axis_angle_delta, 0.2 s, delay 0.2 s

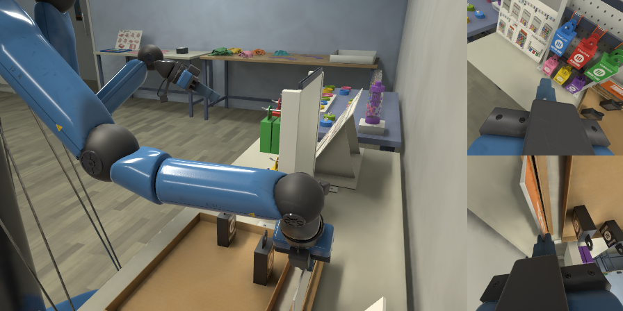R 642 -368 857, 26 42 -87, -87 48 -3, 3. L 511 194 1053, 84 -4 -54, 0 -100 8, 0. Base. Camera 436 -894 1301, 11 92 -38, 99 -12 0

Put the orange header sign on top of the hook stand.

right position: 1.6 5.0 7.4; rotation: 0.00 0.29 0.96 2.8; gripper: 0.0
left position: 0.0 0.0 0.0; gripper: 0.0
base: 0.0 0.0 0.0
